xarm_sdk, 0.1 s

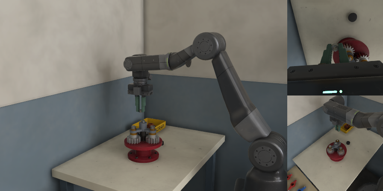R 626 -180 984, 0 0 -100, -100 4 0, 16. Base. Camera 103 1085 1347, 36 -91 -21, -93 -37 -1
arm.set_servo_cartesian([625.9, -180.5, 983.9, -179.9, -0.1, -92.5])
arm.set_gripper_position(124)
base.move(0.0, 0.0, 0.0)

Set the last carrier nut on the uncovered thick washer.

arm.set_servo_cartesian([610.8, -156.2, 993.2, -179.9, -0.1, -69.5])
arm.set_gripper_position(0)
